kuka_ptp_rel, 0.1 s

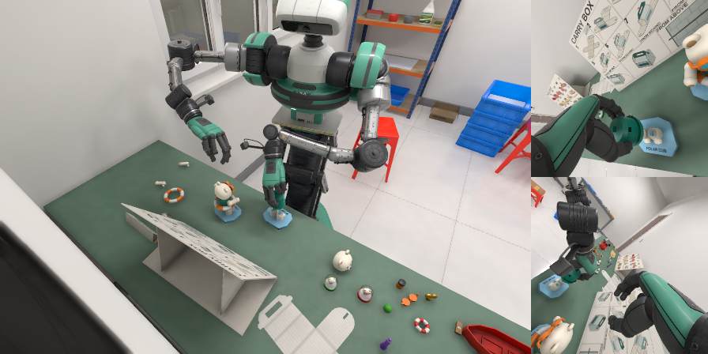R joints 107 70 -106 111 130 -40 -60, 472 -149 1116, 27 25 -93, 18 94 30, 36, tips 14 21 124, 24 73 125, 7 73 125, -10 41 66, -21 40 59. L joints 52 17 -73 109 14 -114 73, 413 21 953, -6 26 -96, -98 -18 1, 43, tips 16 -17 124, 24 -75 125, 6 -76 125, -10 -43 56, -22 -42 51. Torso joints 340. Base. Camera 983 248 1619, -66 -31 -68, -40 92 -2

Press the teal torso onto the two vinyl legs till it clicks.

R: PTP_REL {A1 -0.09, A2 0.05, A3 -0.03, A4 0.02, A5 0.03, A6 0.05, A7 -0.12}
R: GRIP(36.6)
L: PTP_REL {A1 -0.28, A2 -0.05, A3 -0.45, A4 -0.41, A5 -0.43, A6 0.42, A7 0.42}
L: GRIP(28.5)
